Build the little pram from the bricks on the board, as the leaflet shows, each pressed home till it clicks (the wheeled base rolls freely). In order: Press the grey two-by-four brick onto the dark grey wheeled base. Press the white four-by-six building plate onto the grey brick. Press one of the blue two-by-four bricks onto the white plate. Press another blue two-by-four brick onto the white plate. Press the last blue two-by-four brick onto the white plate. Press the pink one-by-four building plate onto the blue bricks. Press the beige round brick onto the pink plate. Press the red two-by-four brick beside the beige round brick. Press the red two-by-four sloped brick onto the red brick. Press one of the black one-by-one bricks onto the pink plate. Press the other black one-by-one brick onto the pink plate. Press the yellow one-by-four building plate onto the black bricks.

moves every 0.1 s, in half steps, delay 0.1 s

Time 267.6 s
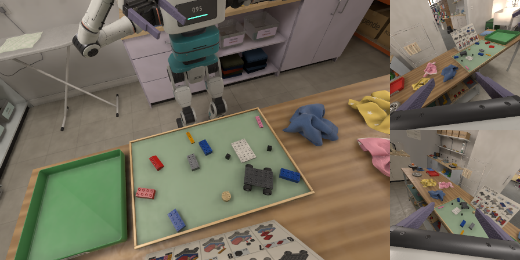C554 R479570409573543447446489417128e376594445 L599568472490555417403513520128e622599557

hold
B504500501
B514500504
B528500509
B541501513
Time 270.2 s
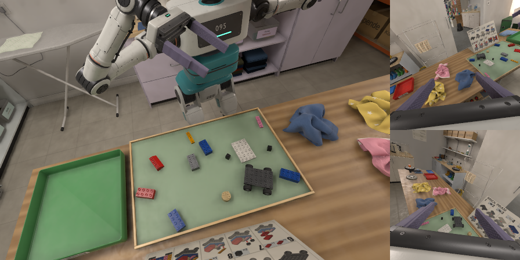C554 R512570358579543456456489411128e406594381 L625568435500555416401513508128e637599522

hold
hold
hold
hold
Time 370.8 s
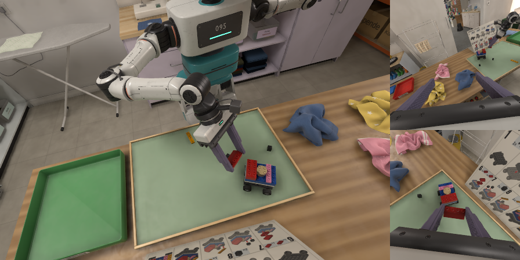C554 R526632316541587472444500417062e432590366 L624568435500555416401513508128e637599522

R552508494500464498500
R548512495498466500500
R538516495498472500500
R526518495498482500500
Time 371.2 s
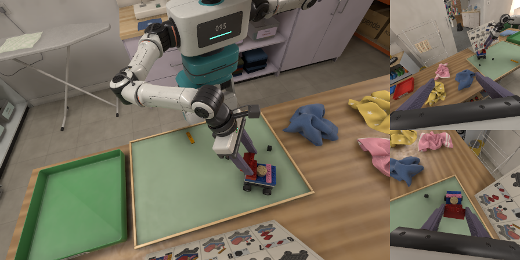C554 R537634314547587485469500405062e443592363 L624568435500555416401513508128e637599522

R512512498500490500500
R504504500
hold
hold
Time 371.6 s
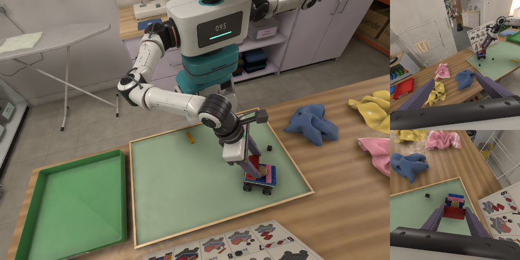C554 R541636314548587489478500402062e448593363 L625568435500555416401513508128e637599522

hold
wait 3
R498510500498500498500
R498518498496500496500
R498514498498500496500
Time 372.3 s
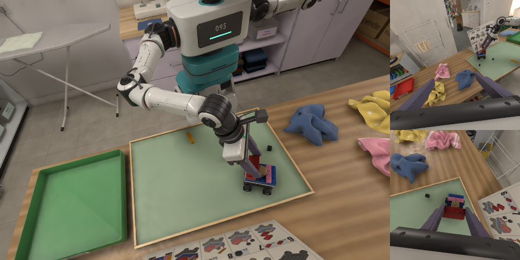C554 R541637314549587489478500402062e447593363 L625568435500555416401513508128e637599522

R500506500
R500506502
R500506500
R500506500
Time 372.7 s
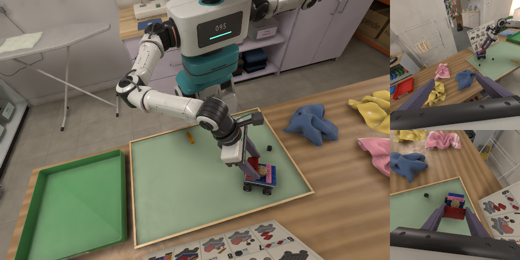C554 R541639314550586488478499402062e445595363 L625568435500555416401513508128e637599522

hold
hold
hold
hold
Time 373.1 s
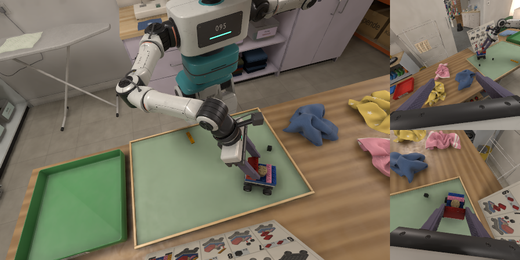C554 R541639314551585488478499402062e445595363 L624568435500555416401513508128e637599522

R498516500500500502500
R498526500502500504500
R498534500502500506500
R496540500
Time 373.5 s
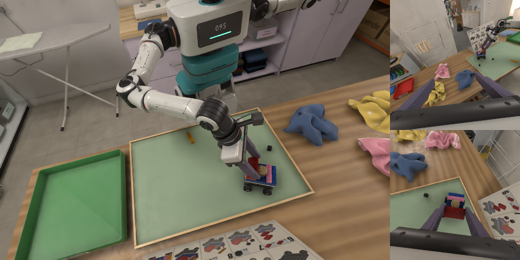C554 R541639314550585488478499402062e445595363 L624568436500554416401513508128e637599522

R496540500502500506500
R494542500
R496544500
hold
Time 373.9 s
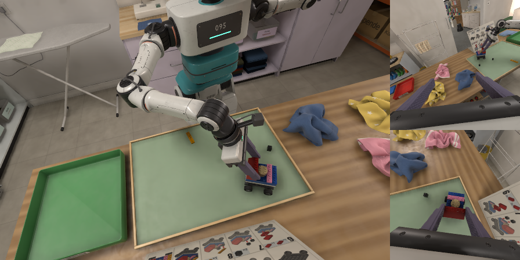C554 R541640314550585487478499402062e446596363 L624568436500554416401513508128e637599522

hold
R494544500
R494540500
R494530500502500506500
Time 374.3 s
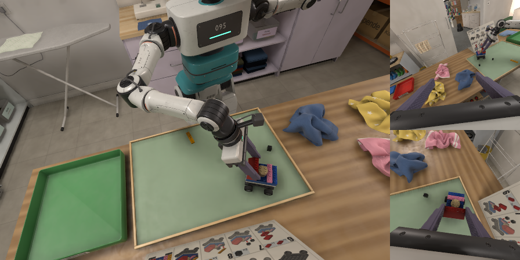C554 R541640314550585487478499402062e446596363 L624568436500554416401513508128e637599522

R496522500502500504500
R498514500502500502500
R498508500500500500515
R500504500
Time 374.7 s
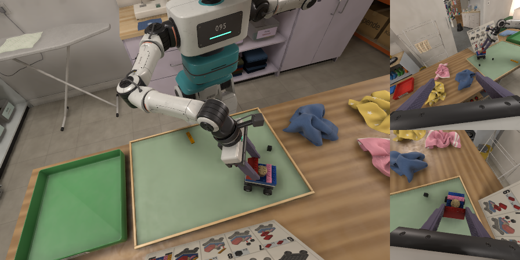C554 R540640314550586488478499402062e446596363 L624568435500555416401513508128e637599522

R500502500
hold
hold
hold
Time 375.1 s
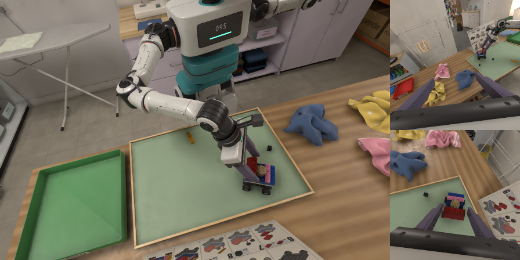C554 R540640314550586488478499402077e445596363 L625568435500555416401513508128e637599522

hold
hold
R498478500
R492458502500502498460
R484462510500506496460
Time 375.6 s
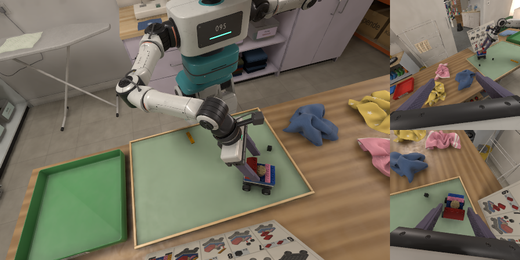C554 R540637314550586488478499403077e445595363 L625568435500555416401513508128e637599522

R477480523500510496460
R465500539498518490460
R456518553496526486500
R448536564494530484500
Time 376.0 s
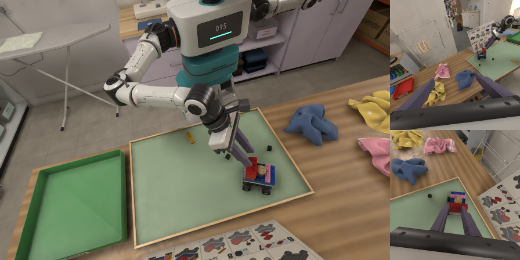C554 R534634320553582480467499406037e435594365 L625568435500555416401513508128e637599522

R450546566493532482500
R454556563493530482500
R462564555494528486500
R477560537496518490500
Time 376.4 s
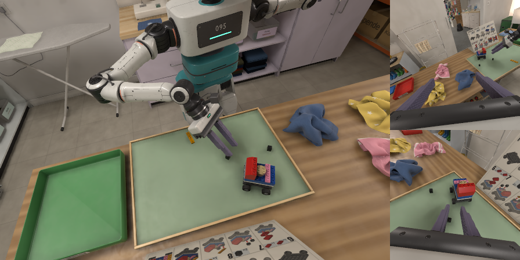C554 R523645334556573462445499416033e414600376 L624568435500555416401513508128e637599522

R492548516498510494500e486514512
R498530504
hold
hold
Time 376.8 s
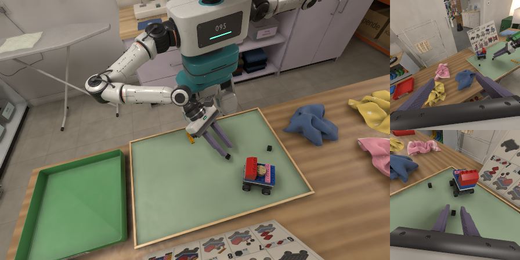C554 R521654337556571457439500420033e409603380 L625568435500555416401513508128e637599522

hold
hold
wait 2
R504514498500502500500
R508528496500506500500
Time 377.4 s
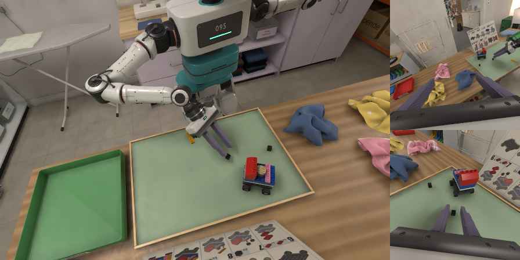C554 R521654337556571457439500421033e409603379 L624568435500555416401513508128e637599522

R508532496
R506528496
R506526496
R506522496500500500466
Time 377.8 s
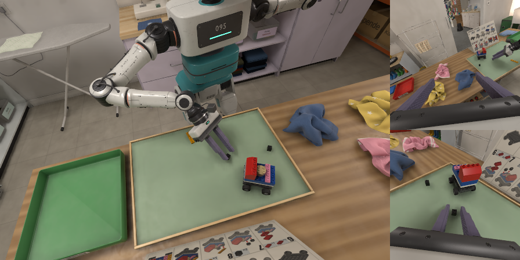C554 R523660336555571456437500422033e411606378 L624568435500555416401513508128e637599522

R502514498
R500508500
hold
hold
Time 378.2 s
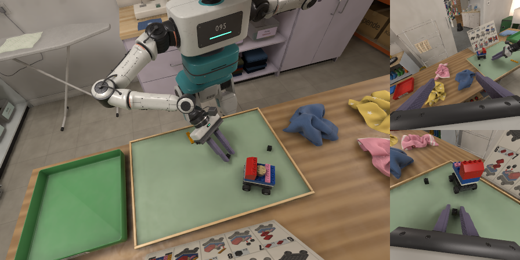C554 R523663336555571456437500422019e412608378 L624568435500555416401513508128e637599522

hold
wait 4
R500478498
R502452498
R504430496
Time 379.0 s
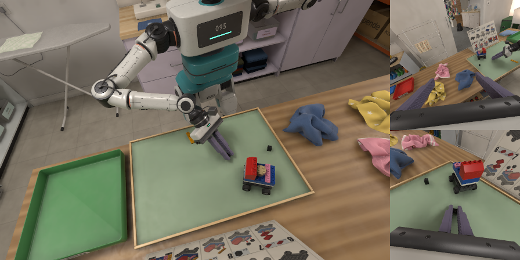C554 R523661336555571456437500422014e412607378 L625568435500555416401513508128e637599522

R508414492500498500500e504462490
R518410483500492500500
R527412475500488500500
R539424463500486500500
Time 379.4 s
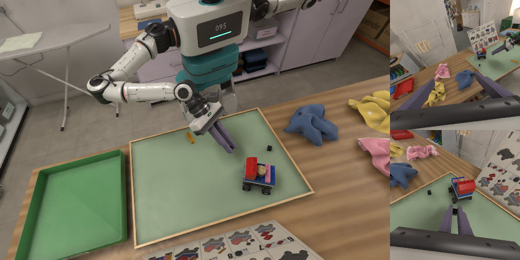C554 R525644334556571457439500420014e413600376 L624568435500555416401513508128e637599522

R549436450500482500500
R558454442500476500500
R564472438500474498500
R566494434498474498500
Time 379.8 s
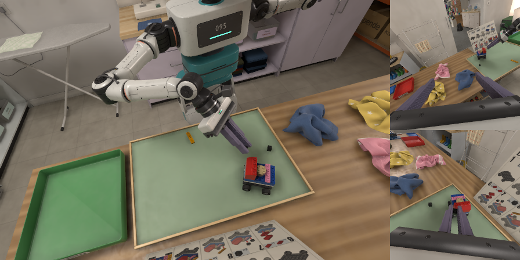C554 R536629323561571466452500412014e424596369 L625568435500555416401513508128e637599522

R566510434498474500500
R562528438498476500500
R554542444498480500500
R535546461498488500500
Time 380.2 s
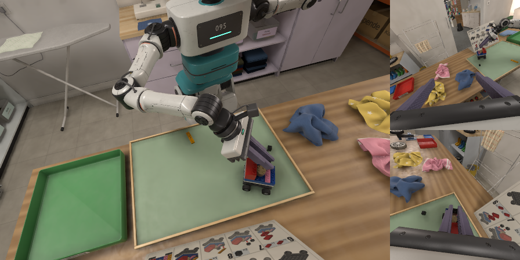C554 R550631310567571480470501404014e443598364 L625568435500555416401513508128e637599522

R517542479498494500500
R506526492
hold
R498502500500500500500
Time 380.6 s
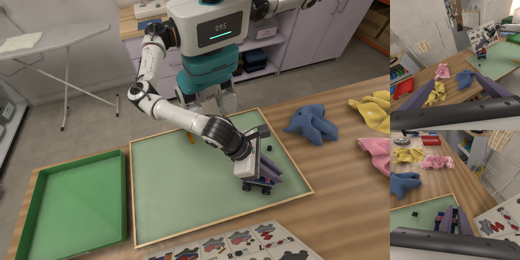C554 R555638304569571484477500403014e452601363 L624568435500555416401513508128e637599522

hold
hold
hold
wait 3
R500514500
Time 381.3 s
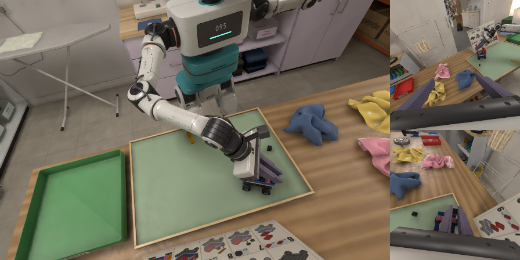C554 R555639304569571484477500403014e452602363 L625568435500555416401513508128e637599522

R500524500
R500520500500502500500
R498510500
hold
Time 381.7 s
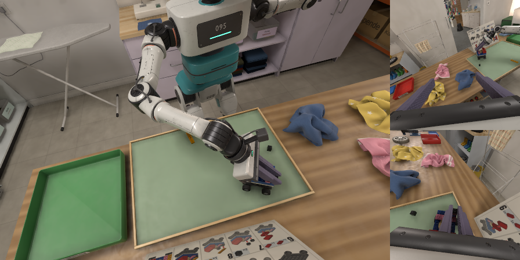C554 R555642304569571483476500403014e452603363 L625568435500555416401513508128e637599522

R498502500
hold
R498502500
R500502500
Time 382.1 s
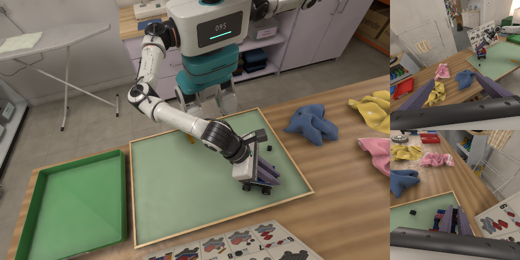C554 R555643304568571483476500403014e451603363 L625568435500555416401513508128e637599522

R500502500
hold
hold
hold
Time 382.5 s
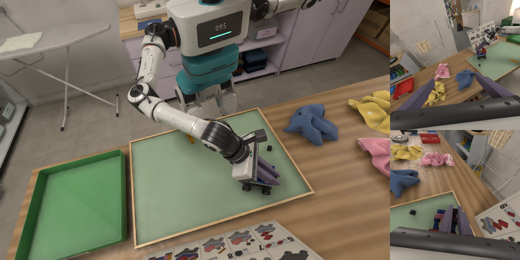C554 R555643304569571483476500403014e451604363 L625568435500555416401513508128e637599522

R500506500
R500510500500500502500
R500514500
R500514500
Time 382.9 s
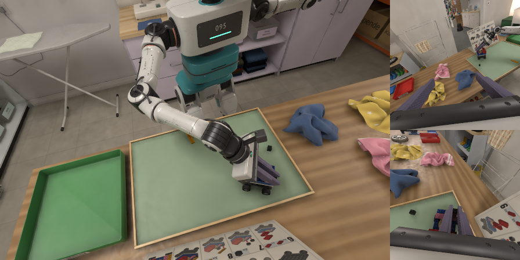C554 R555644304568571483476500403014e451604363 L624568435500555416401513508128e637599522

hold
hold
hold
R498508500
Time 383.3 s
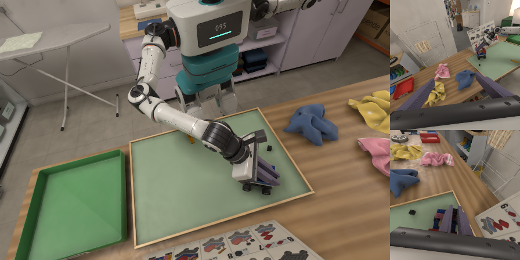C554 R555644304569571483476500403014e451604363 L624568435500555416401513508128e637599522

R498504500502500502515
R498502500
R500500500
hold
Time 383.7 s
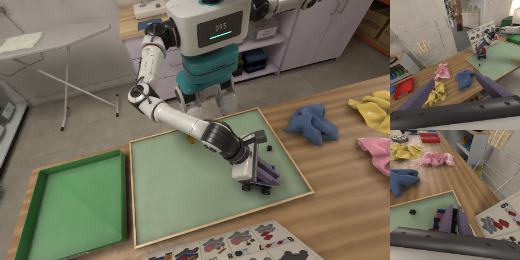C554 R555644304568571483476500403023e451604363 L625568435500555416401513508128e637599522

hold
hold
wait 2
R498480500
R494460502498500500504
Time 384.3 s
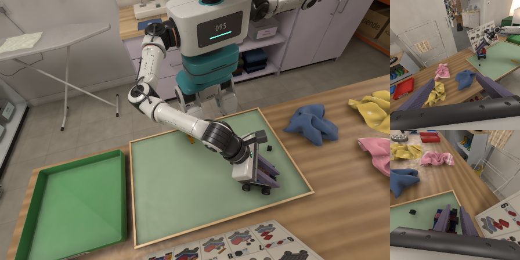C554 R555644304568571483476500403029e452604363 L625568435500555416401513508128e637599522

R494460510
R497472520
R505486546
R510502570
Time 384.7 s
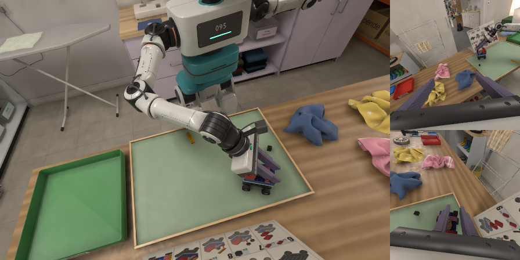C554 R554636306568571483476499403033e449601363 L624568435500555416401513508128e637599522

R515516584
R515524590e472504505
R519532589502500498500e478506505
R521536585
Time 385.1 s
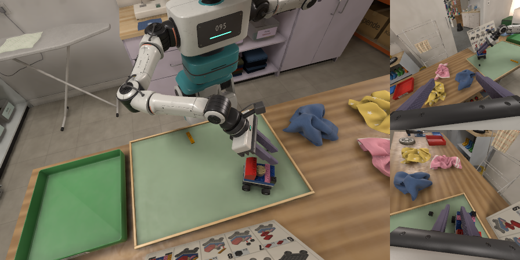C554 R557639324568571482476499403033e442601364 L625568435500555416401513508128e637599522

R520546579
R520550569500500500500
R519548547
R515540524
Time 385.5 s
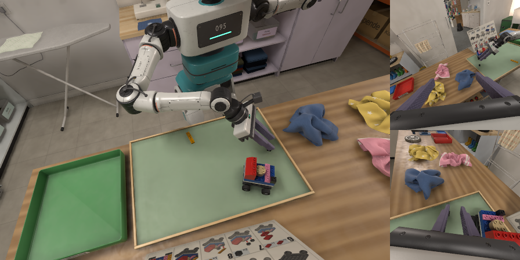C554 R561648341568571482475500403033e441605365 L625568435500555416401513508128e637599522

R506522508
hold
R500500500
hold
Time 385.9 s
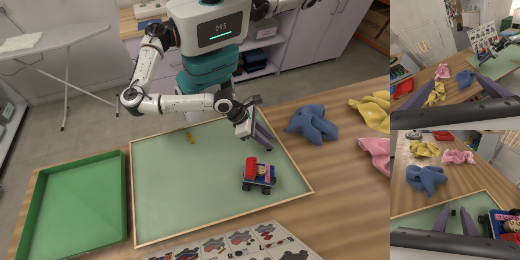C554 R563654344569571482475500403033e442608365 L624568435500555416401513508128e637599522

hold
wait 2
R504512500500504500500
R508526500502508500500
R508532500
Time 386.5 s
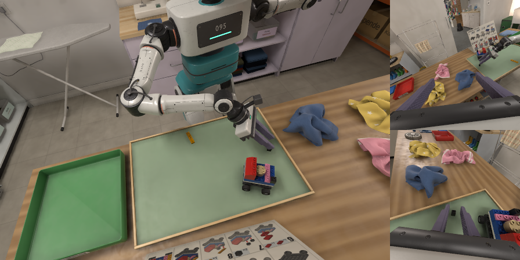C554 R563655344568571481474500403033e443608365 L624568435500555416401513508128e637599522

R506530498
R506526498
R506522498500502500467
R504514500
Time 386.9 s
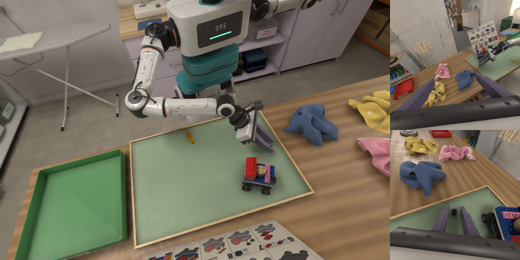C554 R565661344568571481472501404033e445612366 L624568435500555416401513508128e637599522

R504506500
hold
hold
hold
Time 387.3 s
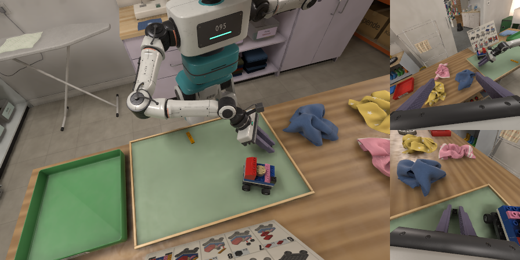C554 R566663344568571480471501404015e446613366 L625568435500555416401513508128e637599522

hold
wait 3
R498476498
R498450496
R493430480500498502500
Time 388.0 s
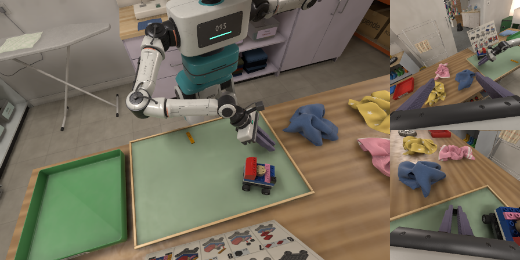C554 R566659343568571480471501404014e445612366 L625568435500555416401513508128e637599522

R489424462500496502500e498452490
R484428440500496500500
R480440425500496500500
R477454417500494500500
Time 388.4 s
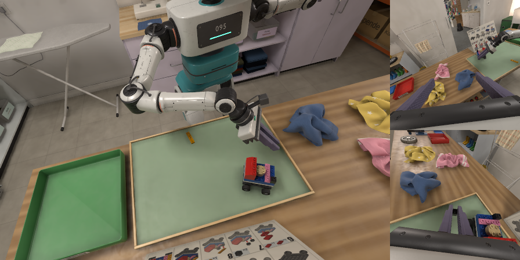C554 R563644333568571482473500404014e444603364 L625568435500555416401513508128e637599522

R477468419
R482486435498498498500
R487500454498498500500
R493504476
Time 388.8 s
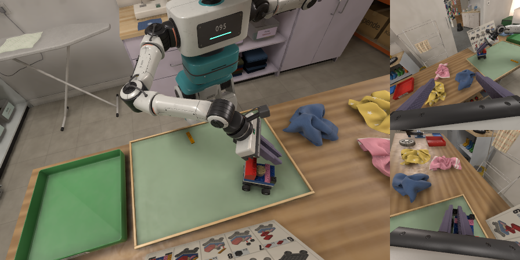C554 R558638318569571484477500403014e446601363 L625568435500555416401513508128e637599522

R498502492500500500500
hold
hold
R500502500
hold
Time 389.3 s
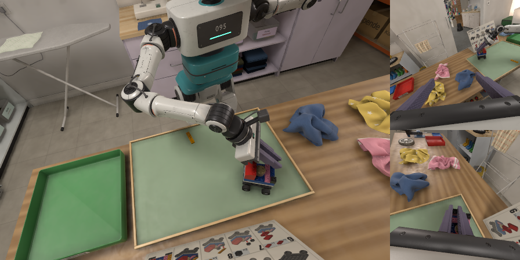C554 R558639316569571484477500403014e447601363 L625568435500555416401513508128e637599522

hold
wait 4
R502512500
R502524500
R500522500
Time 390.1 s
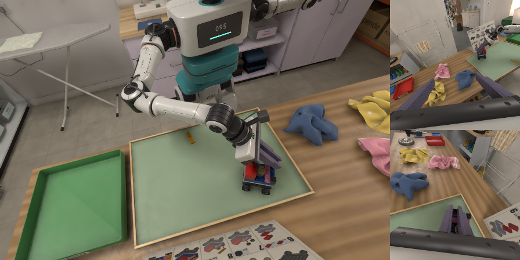C554 R558640316568571484477500403014e447602363 L625568435500555416401513508128e637599522

hold
R498502500
R498502500
R498504500
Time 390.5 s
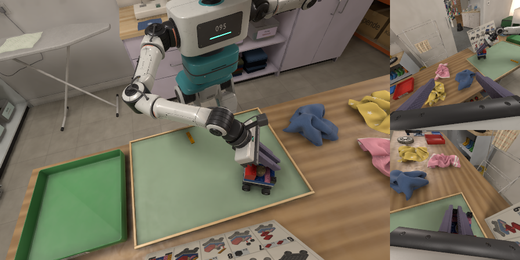C554 R558642316569571484477500403014e447603364 L625568435500555416401513508128e637599522

hold
R500502500
R500502500
hold
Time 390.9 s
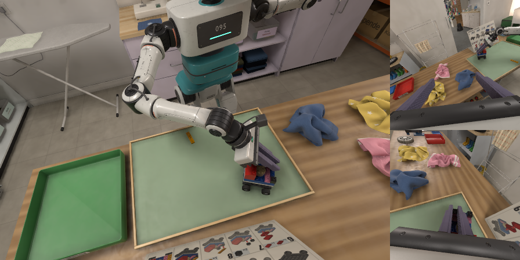C554 R558643316569571484477500403014e446603364 L625568435500555416401513508128e637599522

hold
hold
R500506500
R500510500500500502500
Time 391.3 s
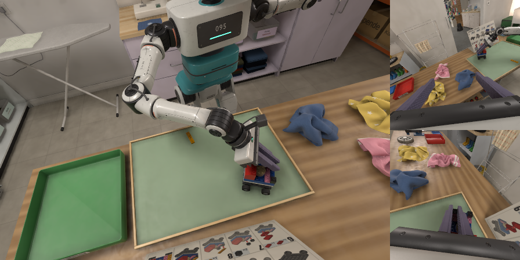C554 R558643316569571484477500403014e446603364 L625568435500555416401513508128e637599522

R500512500
R500512500
hold
hold
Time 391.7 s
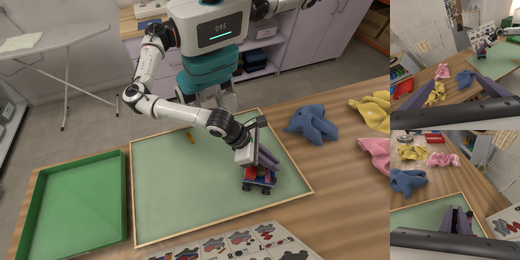C554 R558644316568571484477500403014e447604364 L624568435500555416401513508128e637599522

hold
R498506500
R500504500502500502515
R500502500
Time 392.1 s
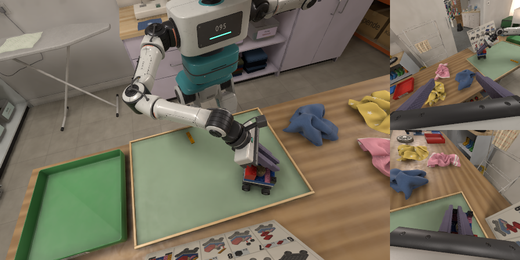C554 R558644316568571484477500403014e446604364 L624568435500555416401513508128e637599522

R500500500500500500500
hold
hold
hold
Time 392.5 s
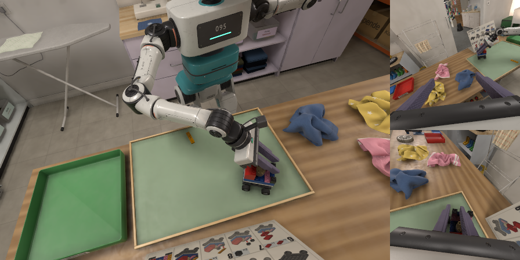C554 R558644316568571484477500403029e447604364 L624568435500555416401513508128e637599522

R500498500
hold
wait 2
R496478502500500500540
R488456504500498500540
